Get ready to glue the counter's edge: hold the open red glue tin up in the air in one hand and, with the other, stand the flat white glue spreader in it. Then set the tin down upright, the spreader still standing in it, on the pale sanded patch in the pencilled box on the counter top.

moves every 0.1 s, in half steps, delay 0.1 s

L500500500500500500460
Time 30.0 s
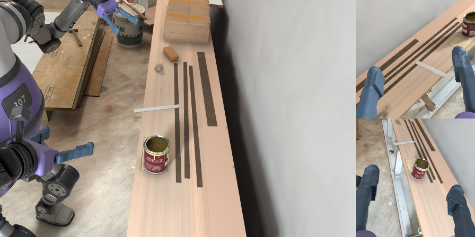C540 R451625381536543583592497461100e371655336 L463638553577541451446502416100e367675586

R502506504 L504504500501500498460
R507514511499502502500 L510510499505500496460
R515530526496506502500 L522524499511502493460
R523546543495510504500 L533538500519504488474
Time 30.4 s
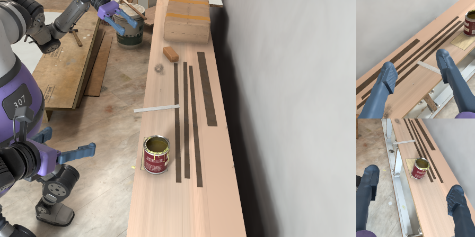C540 R452627383537544582592498460100e371655336 L464640553578540452446506416058e367676586

R530562554493512507500 L540548499524504484500
R536570560491514506500 L544554497526504481500
R536574563491516506500 L539556494527504479500
R535574564493516507500 L531556491530504479500
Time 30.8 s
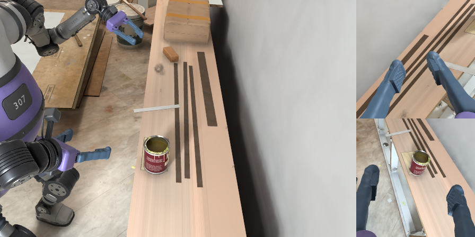C540 R459641395542550576588499452100e372660339 L473651552581539457445528421034e366678583

R535574564493516507500 L524558489530504479500
R536574563491516506500e521528534 L517558485529506480500
R536572563491516506500e525528539 L509556482529506480500
R535572562491514506500e526526542 L502556478527504479500
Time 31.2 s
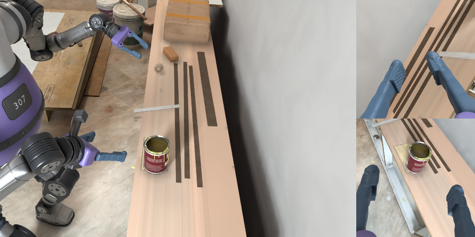C540 R467658410548557567581501442100e376666346 L478663549586535462448553433034e361682577

R535574562491514506500 L494556475527504479500
R535576562491516506500 L486556473529504480500
R535578557491516506500 L480556468529506480500
R534580552491516506500 L473556464529506480500
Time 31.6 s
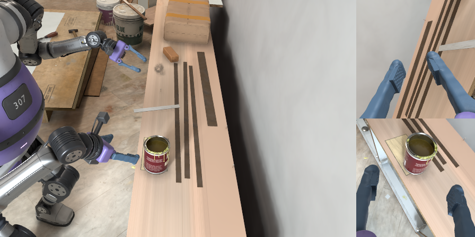C540 R475674424551564557574501433100e381672356 L477676543589529466457574449034e352684570

R531580541493516507500 L468556464529504480500
R528578531493514507500 L462556462529504480500
R522564521494510506500 L461554461529506480500
R514542511496506502500 L463554461529506480500
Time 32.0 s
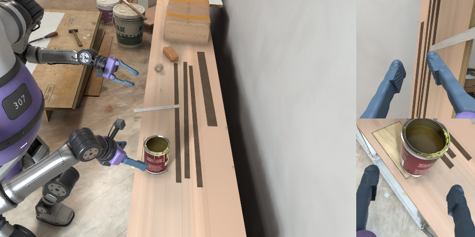C540 R481692432553570548567501425100e385676366 L469689535592522468468589469034e340682565

R507522504497504501500 L468556461528506482500
L472556461528506482500
L485552467526506481500
L504544474523504482500
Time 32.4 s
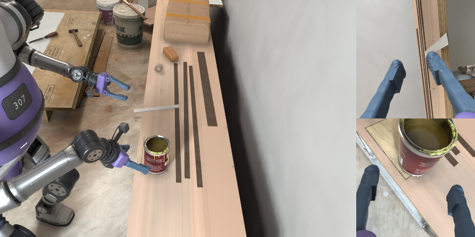C540 R483696433554571546565500424100e386677369 L462701526594515468481598490034e335678567

L516534482518504486500
L516522489513504491500
R500500500 L512512496507502497500
hold
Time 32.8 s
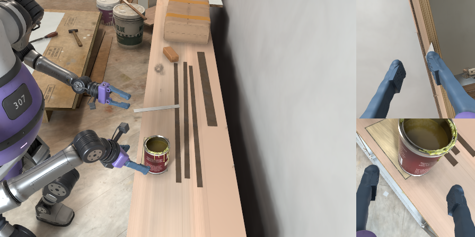C540 R483696433554571546565500424100e386677369 L465707523594510467491600503034e341680568

hold
R502500501
R507504507
R513510513 L500502500
R524516522 L500510500
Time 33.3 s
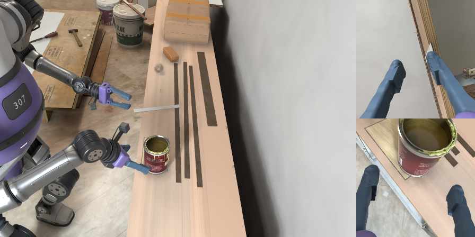C540 R483696434554571546565500424100e387677369 L465708523594510467490599503034e341681568

R534522528 L502520501
R536522529 L510532499
R534520528 L520536494
R532518527 L532526490
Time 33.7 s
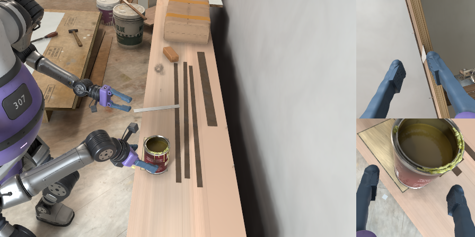C540 R490701439554571546565500424100e391677376 L466712523594510467490599503034e343681569

R531518526 L536514487
R525514520 L531506489
R517510515 L522502490
R507506507 L512500496
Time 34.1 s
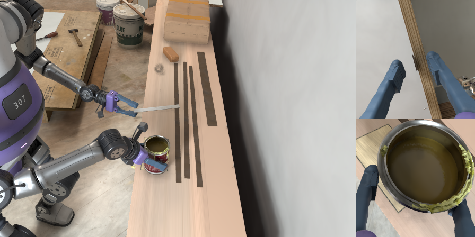C540 R497705445554571546565500424100e396675382 L473716521594510467491600503034e350686566

hold
R500498500
R500498500500500500476 L500500500500500500466
R500500500
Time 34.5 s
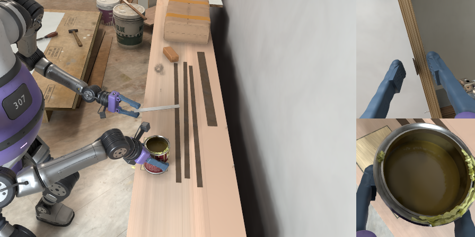C540 R498705446554571546565500424100e397675384 L475716520594510467490599503034e352687566

hold
hold
hold
hold
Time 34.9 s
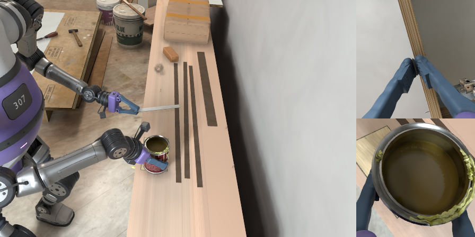C540 R498705446554571546565500424088e397674384 L475716520594510467490599503000e352687565

hold
hold
R500498500 L504488500
L512472500
R500494500 L520448498501502503500
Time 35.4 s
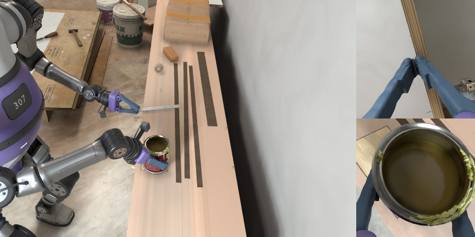C540 R498705446554571546565500424087e397675384 L476714520594510467490599503000e352687565

R500490500 L528428494501504506500
R500486500 L527412486500510512500
R500482500 L521406478500518519500
R500480500 L514410471500522523500
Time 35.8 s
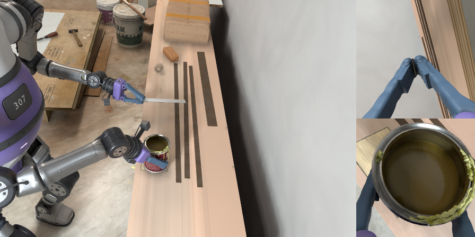C540 R497704446554571546565500424087e398674383 L481698518591517462483599504000e353689561

R500478500 L509416470500524526500
R500476500 L507418469502526527500
R500474500 L506420468502526527500
R500472500 L506418468501526529500
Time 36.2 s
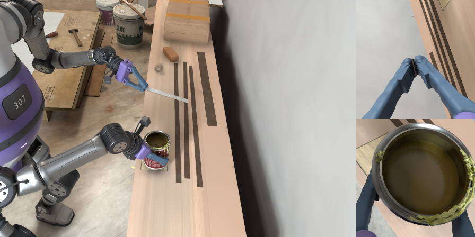C540 R498699446554571546565500424087e398673383 L484678511577534446465593509000e369690567

R500470500e503498502 L506418468501526529500
R500466500 L505418470501524529500
R499464502 L505418470499524528500
R500464500 L505416470500526526500e622440505
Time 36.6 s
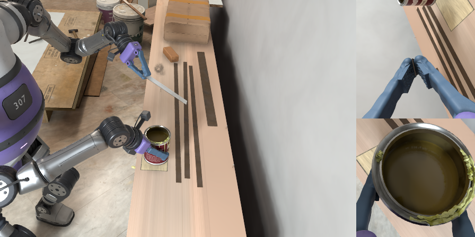C540 R498693446554571546565500424087e400672383 L485660504557549434448584518000e396682576

R501466503 L505416470502526527500e617438491
R503468507 L504418467501524529500e610436479
R504470509501498498500 L503420462499524528500e602436465
R504474509 L502422456500526526500e595440453
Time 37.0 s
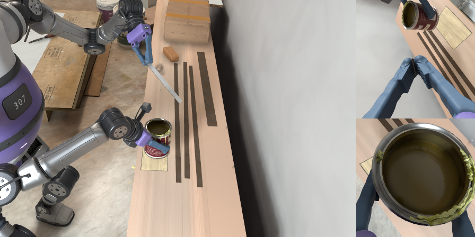C540 R498686447554571546565500424087e402669383 L486642497532560426435570530000e422668575

R504476509500498500500 L502426452500526526500e588440442
R505480510 L501428446500524526500e579436438
R505484510 L500430443498522525500e566428447
R504486509 L497438444500522523500e553432453
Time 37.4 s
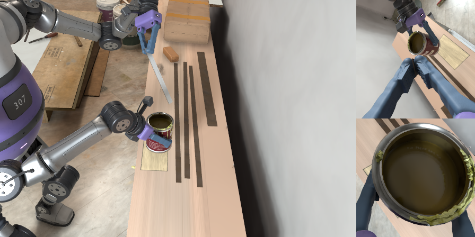C540 R499681449553571546566500425087e404667384 L486626486504564423429556543000e442654563

R503488507500498500500 L497448448501520522500e542436460
R503490507 L498464461499514516500e528452470
R503492507 L499478476499508509500
L499490490
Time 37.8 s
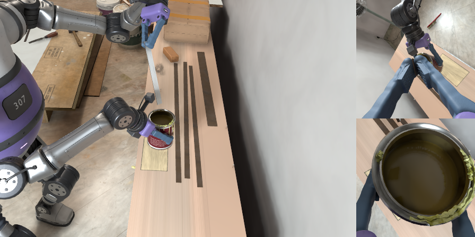C540 R500680451553571547567500425087e406665385 L486616476484563424428545553000e452640554

R499494502
R499496502
L500500500499500502500
hold
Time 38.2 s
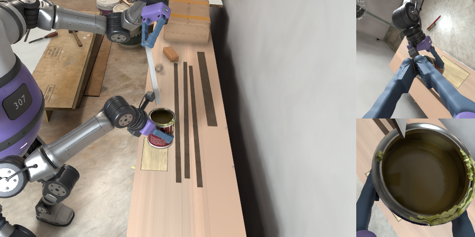C540 R500679452553571547567500425087e406665386 L486616475483563424428545553000e453639553

hold
L500510496
L504526490
L511546483
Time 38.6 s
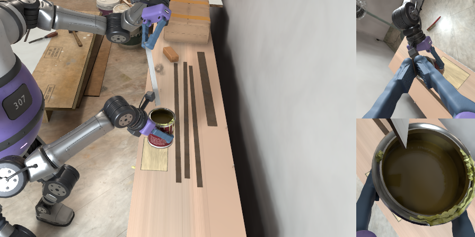C540 R500679452553571547567500425087e406665386 L486617475483563424428544553000e452639552

L515560476
L515570472
L514574474
L512572477
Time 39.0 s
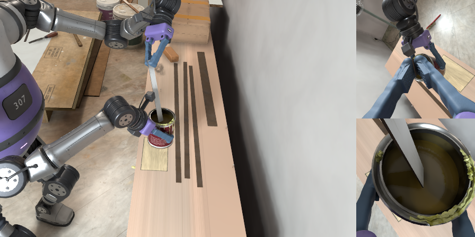C540 R500679452553571547567500425087e406665386 L490631469482563424428544553000e451645551

L511568479
L509554482
L508538486
L506528490
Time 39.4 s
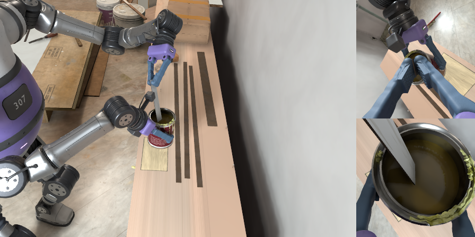C540 R500679452553571547567500425087e406665386 L492645465482563424428544553000e449652550

L504522490
L501510494
L501502498
hold
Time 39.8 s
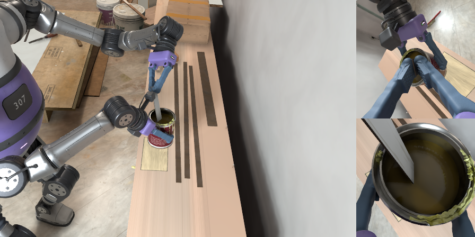C540 R500679452553571547567500425087e406665386 L493649463482563424428544553000e448653549

hold
L500498500500500500539
hold
hold
hold
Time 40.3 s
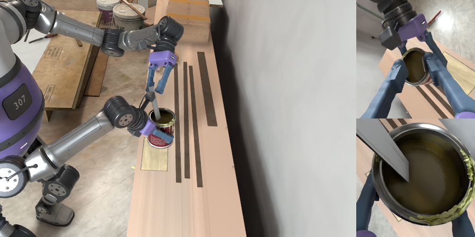C540 R500679452553571547567500425087e406665386 L493649463482563424428544553040e448653549

L499498502
L497490508
L497476520
L497458538e501486517
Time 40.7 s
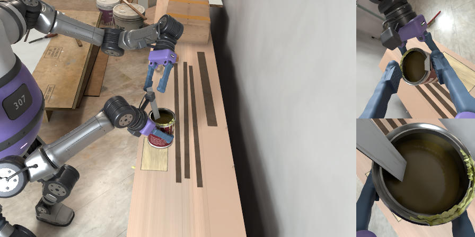C540 R500679452553571547567500425087e406665386 L493647465482563424428544553045e448653549

R498498499 L496446559e499482528
R496506502501502498500 L492452580e491482544
R496518507501504498500 L490464595e484486556
R492536514500508500500 L490474595500500500500
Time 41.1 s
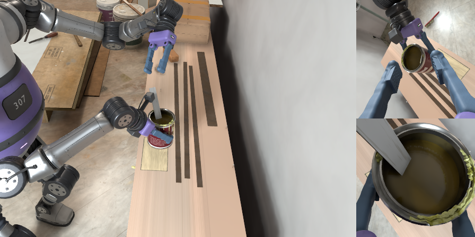C540 R500681452553571547566500425087e406665386 L492637479483563424428545553045e448649556

R487552520500514500500 L491480586
R485562524500516500500 L494484562e484482544
R485564524500516500500 L496490537e488480535
R488556519500512500500 L497496517e493488519
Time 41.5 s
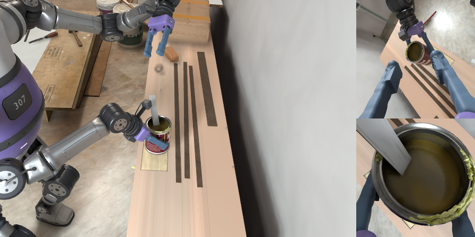C540 R497693456558571541558500418087e402671389 L490633496483563424428545553045e443646568

R493542512501508498500 Le499494506
R496530507 L501500498
R496524502500502500500
R497522501
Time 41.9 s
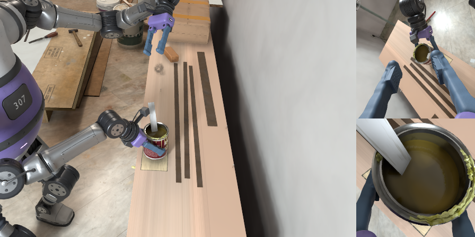C540 R496702459560570538553500415087e398676393 L490632497483563424428544553045e442645570

R500516500
R500506500
hold
hold
R498504499500500500512
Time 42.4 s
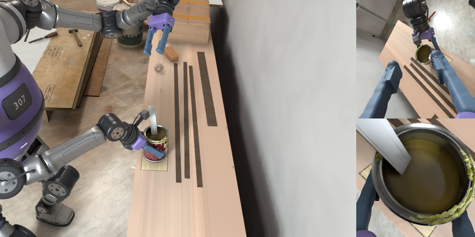C540 R496705459560571537553500415087e398677393 L490632497483563424428544553045e442645570

hold
hold
R500502500
hold
hold
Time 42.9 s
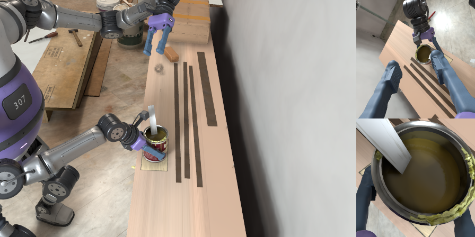C540 R496706459560571537553500415099e397677393 L490632497483563424428544553045e442645570

R497496498
R490488494
R478476486
R468464480
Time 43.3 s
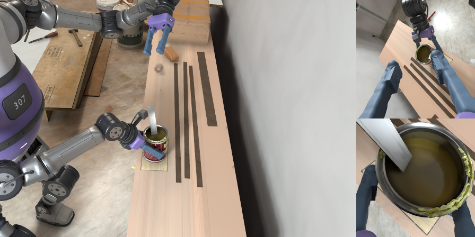C540 R494704458560571537553500415099e397677392 L490632497483563424428544553045e442645570

R459456475
R453450470
R447448467
R446450466
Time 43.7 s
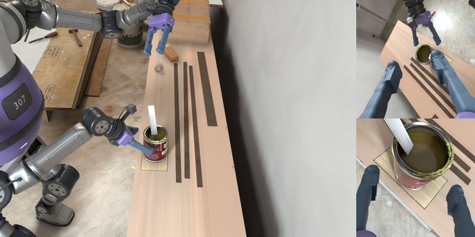C540 R486695453560570537553500415099e393679384 L490632497483563424428544553045e442645570

R454460471
R469472481
R483486489
hold
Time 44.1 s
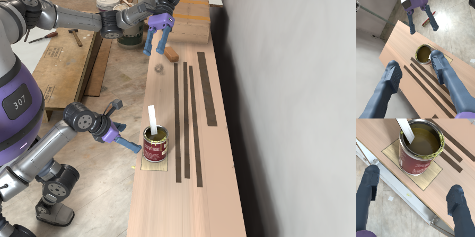C540 R476686447560570537553500415099e389679377 L490632497483563424428544553045e442645570

hold
hold
R500498500
hold
hold
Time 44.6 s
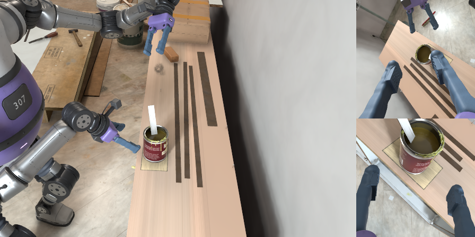C540 R475685446560571537553500415099e389679376 L490632497483563424428544553045e442645570

hold
hold
hold
hold
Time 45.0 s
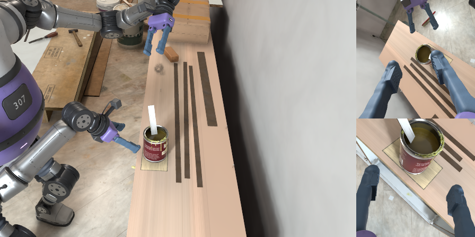C540 R475685446560571537553500415099e389679376 L490632497483563424428544553045e442645570

hold
hold
hold
hold
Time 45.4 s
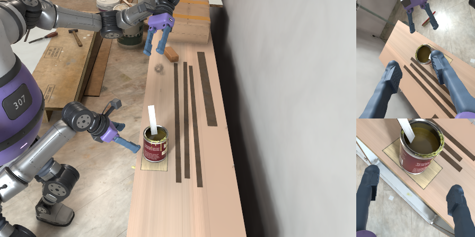C540 R475685446560571537553500415099e389679376 L490632497483563424428544553045e442645570

done
